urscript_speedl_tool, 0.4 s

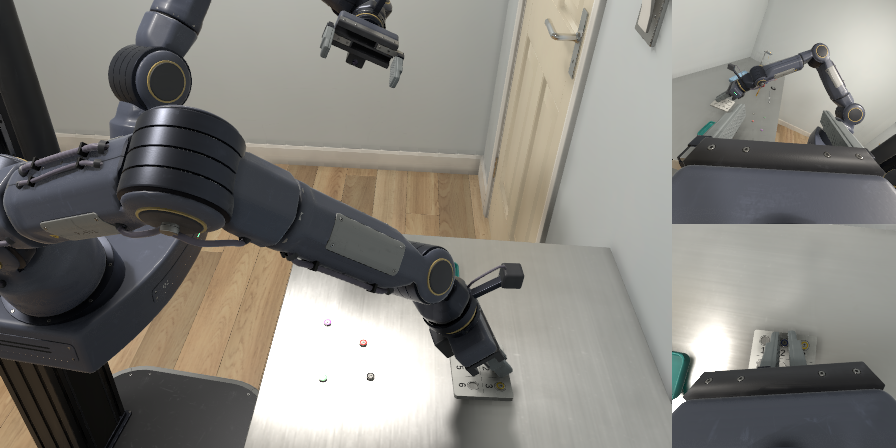R 220 648 552, 58 81 8, 14 0 -99, 11. L 37 373 933, -10 7 -99, -92 -39 7, 110. Camera 671, 0 60 80, 100 1 0

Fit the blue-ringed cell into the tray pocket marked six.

speedl(in_tool([0.006, -0.001, -0.007, 0.00, 0.00, 0.00]), a=5) # right
rq_move(235) # right
speedl(in_tool([0.000, 0.000, 0.000, 0.00, 0.00, 0.00]), a=5) # left
rq_move(0) # left
